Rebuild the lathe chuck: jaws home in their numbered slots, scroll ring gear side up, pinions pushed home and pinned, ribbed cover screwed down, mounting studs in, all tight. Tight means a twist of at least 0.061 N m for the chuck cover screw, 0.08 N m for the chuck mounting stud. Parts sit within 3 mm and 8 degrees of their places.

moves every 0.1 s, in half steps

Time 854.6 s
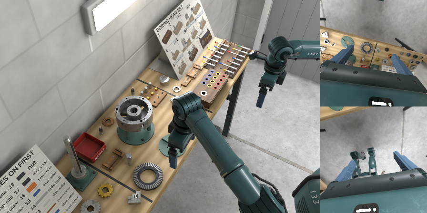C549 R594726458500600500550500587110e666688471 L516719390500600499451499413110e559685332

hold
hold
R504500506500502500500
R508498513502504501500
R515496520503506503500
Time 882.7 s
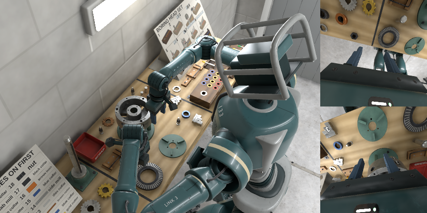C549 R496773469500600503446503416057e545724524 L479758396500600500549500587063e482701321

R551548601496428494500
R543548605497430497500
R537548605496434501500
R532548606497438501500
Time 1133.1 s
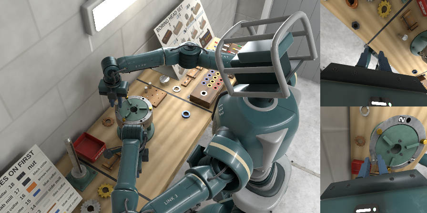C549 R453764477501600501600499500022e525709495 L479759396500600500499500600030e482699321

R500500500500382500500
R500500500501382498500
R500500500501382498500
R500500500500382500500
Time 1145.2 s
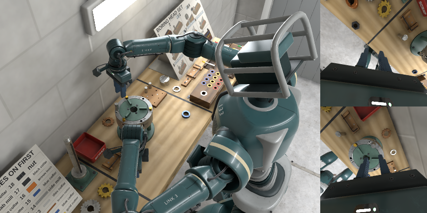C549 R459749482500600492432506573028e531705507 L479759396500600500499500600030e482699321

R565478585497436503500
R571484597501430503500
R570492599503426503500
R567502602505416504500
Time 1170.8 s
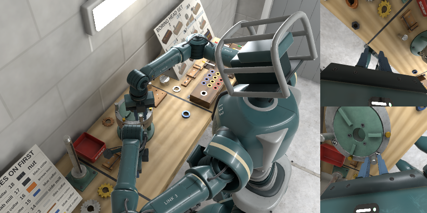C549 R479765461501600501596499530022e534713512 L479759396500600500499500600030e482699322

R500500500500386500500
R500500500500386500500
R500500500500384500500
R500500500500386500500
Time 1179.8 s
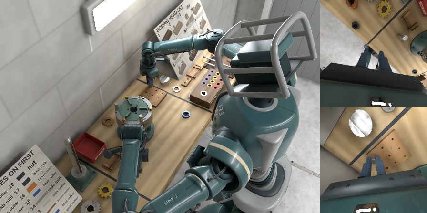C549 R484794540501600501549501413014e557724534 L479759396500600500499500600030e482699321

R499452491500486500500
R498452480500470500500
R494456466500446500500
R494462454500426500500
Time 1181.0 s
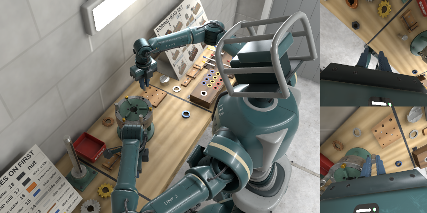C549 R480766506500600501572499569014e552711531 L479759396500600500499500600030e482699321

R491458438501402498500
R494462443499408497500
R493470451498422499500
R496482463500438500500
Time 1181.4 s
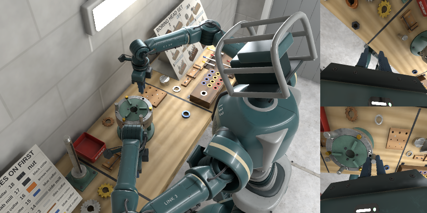C549 R478759496500600501522499598014e547707527 L479759396500600500499500600030e482699321

R497500476500460500500
R498512487500480500500
R499512496
hold
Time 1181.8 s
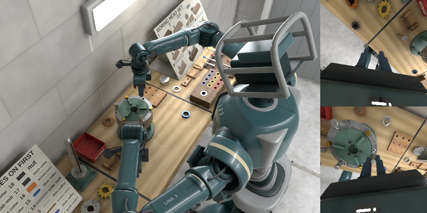C549 R478760492500600501502499600014e545707526 L479759396500600500499500600030e482699321

R500500500500500500500
R500500500
hold
R506506500
R511512499
R508512501
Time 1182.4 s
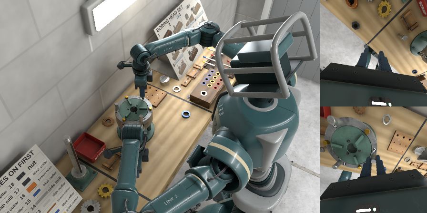C549 R479762492500600501502499600014e546708526 L479759396500600500499500600030e482699321

R502510501
R500508500
R500506500500508500500
R500504500500548500500
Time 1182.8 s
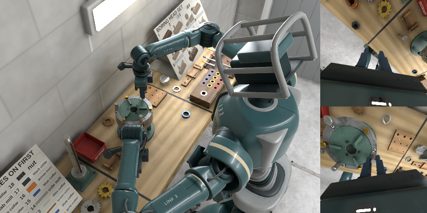C549 R479763492500600501509499600014e546709527 L479759396500600500499500600030e482699321

R500504500500588500500
R500504500500608500500
R500504500500612500500
R500504500500612500500e502494501
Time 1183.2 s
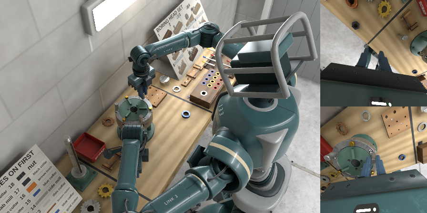C549 R479763492501600501577499563014e546709526 L479759396500600500499500600030e482699321

R500504500500614500500
R499504502500612500500
R499504502502612501500
R501504503502614501500
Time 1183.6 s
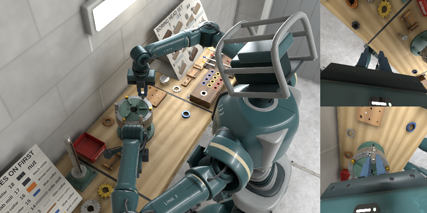C549 R479763492501600501600499494014e546708526 L479759396500600500499500600030e482699321

R501504503501612503500
R502504501500610500500
R502504501500612500500
R502504501500614500500
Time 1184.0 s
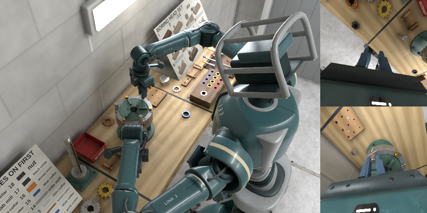C549 R479763492500600501553501415014e546708526 L479759396500600500499500600030e482699321

R502504501500612500500
R502504501500614500500
R502504501500612500500
R502504501500610500500
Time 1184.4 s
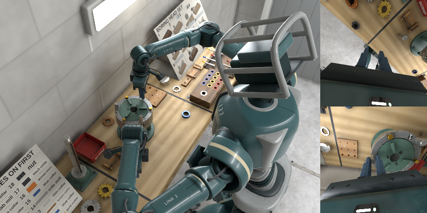C549 R479763492500600501472501404014e546709526 L479759396500600500499500600030e482699321

R502504501500612500500
R502504501500612500500
R502504501500612500500
R502502501500614500500
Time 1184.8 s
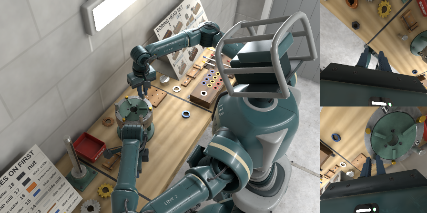C549 R479763492500600501415501448014e546709527 L479759396500600500499500600030e482699321

R502500501500614500500e500492500
R500498500500612500500
R500498500500610500500
R500496500500612500500
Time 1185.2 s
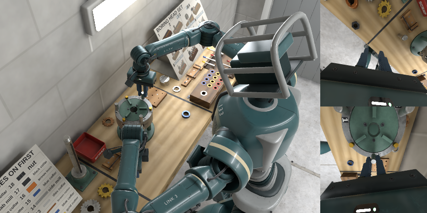C549 R479763492500600501408500540014e546708526 L479759396500600500499500600030e482699321

R500496500500604500500
R500494500502566501500
hold
hold
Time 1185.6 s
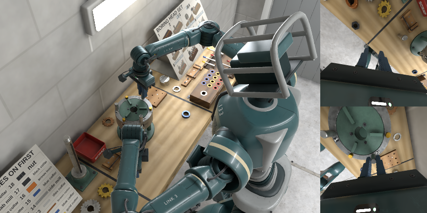C549 R479763492501600501431500572014e546708526 L479759396500600500499500600030e482699321

R500494500500500500500
R500496500500500500510
R500496500500500500508
hold
hold
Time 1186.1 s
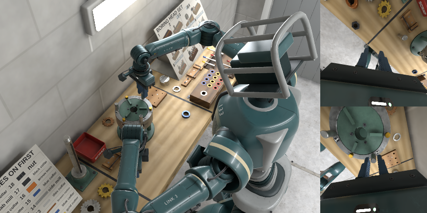C549 R479762492500600501431500573022e546707526 L479759396500600500499500600030e482699321

R500502500500492500500
R502502501500454500500
R502502501500412500500
R500502500500392500500
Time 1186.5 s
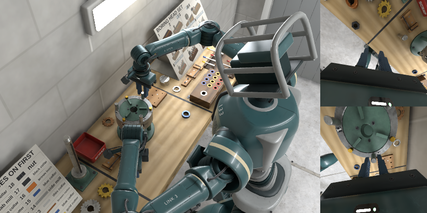C549 R479763492500600501411500545022e546708527 L479759396500600500499500600030e482699321

R500500500500392500500
R500500500500390500500
R500502500500390500500
R500502500502390501500
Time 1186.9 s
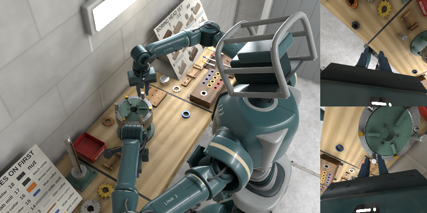C549 R480763492500600500406501465022e546708527 L479759396500600500499500600030e482699321

R500500500502388501500
R500500500500390500500
R500502500501390498500
R500502500501392498500
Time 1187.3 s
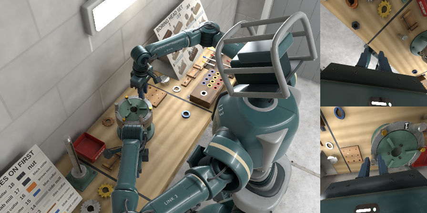C549 R480763492501600501464501407022e546709527 L479759396500600500499500600030e482699321

R500500500500392500500
R500500500500390500500
R500502500500390500500
R498502499500388500500
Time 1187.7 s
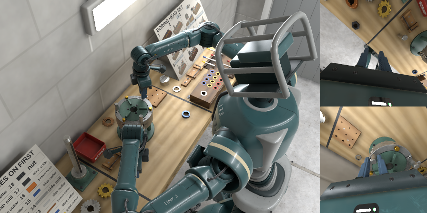C549 R480763492500600501535501406022e546709527 L479759396500600500499500600030e482699321

R500500500500390500500
R500500500501390498500
R500500500501390498500
R501502498498390499500
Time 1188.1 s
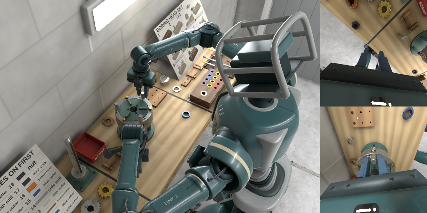C549 R479763492500600502593500464022e546709526 L479759396500600500499500600030e482699321

R500502500498392499500e500496500
R500502500500392500500
R500500500500390500500
R500500500500388500500
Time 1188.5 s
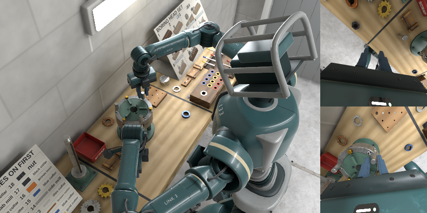C549 R479764492500600501585499553022e546709527 L479759396500600500499500600030e482699321

R500500500500388500500
R500502500501392498500
R500502500501390498500
R500500500500390500500
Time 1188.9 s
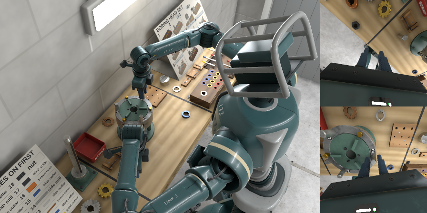C549 R479764492501600501517499599022e546709526 L479759396500600500499500600030e482699321

R500500500500398500478
R500500500500436500500
hold
hold
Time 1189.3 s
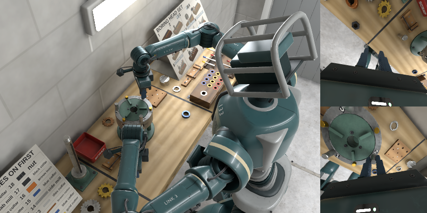C549 R479764492501600501468499595015e546709526 L479759396500600500499500600030e482699321

R500500500500508500500
R500500500500550500500
R500500500500594500500
R500500500500614500500
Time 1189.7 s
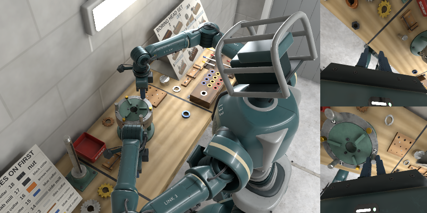C549 R479764492501600501504499600014e546710526 L479759396500600500499500600030e482699321

R500500500500618500500
R500500500502618501500
R499500502502620501500e504492501
R499500502499618502500
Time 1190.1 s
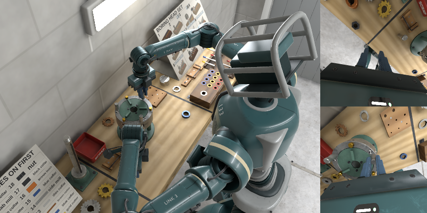C549 R479764492501600501581499559014e546709526 L479759396500600500499500600030e482699321

R499500502500618500500
R499500502502618501500
R501500503502620501500
R501500503500618500500
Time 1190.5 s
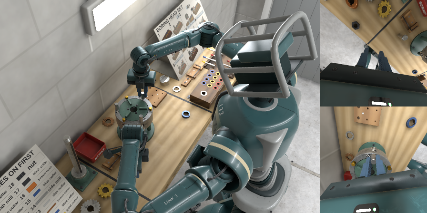C549 R479764492501600501596500474014e546709526 L479759396500600500499500600030e482699321

R501500503502618501500
R501500503502618501500
R502500501500618500500
R502500501500618500500
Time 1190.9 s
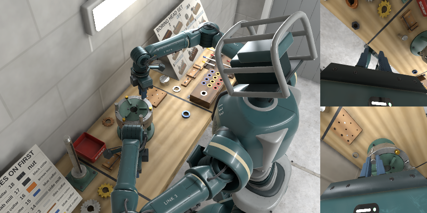C549 R479764492500600501539500408014e546709526 L479759396500600500499500600030e482699321

R502500501500618500500
R502500501500618500500
R502500501502618501500
R502500501500616500500e499492497
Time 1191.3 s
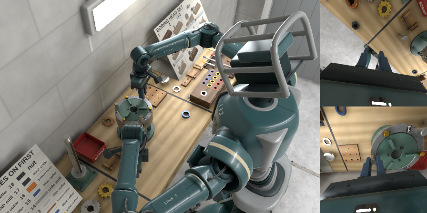C549 R479764492500600501453501412014e546710526 L479759396500600500499500600030e482699321

R502500501500618500500
R502500501500618500500
R502500501500618500500
R502500501500616500500
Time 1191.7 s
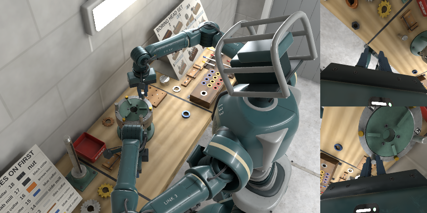C549 R479764492500600501402501482014e546709527 L479759396500600500499500600030e482699321

R500500500500618500500
R500500500500618500500
R500500500500608500500
R500500500500568500500
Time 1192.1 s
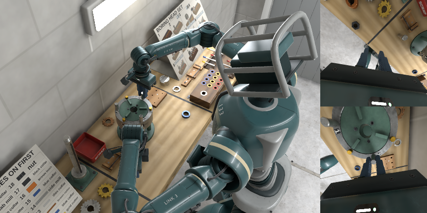C549 R479764492501600501423500564014e546709527 L479759396500600500499500600030e482699321

R500500500500524500500
hold
hold
R500500500502500501510
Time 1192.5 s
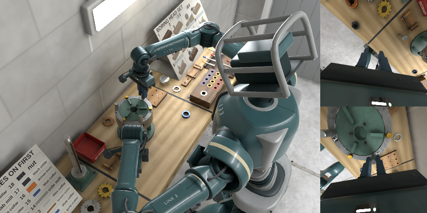C549 R479764492501600501430500572014e546709527 L479759396500600500499500600030e482699321

R500500500500500500508
hold
hold
R500500500502490501500
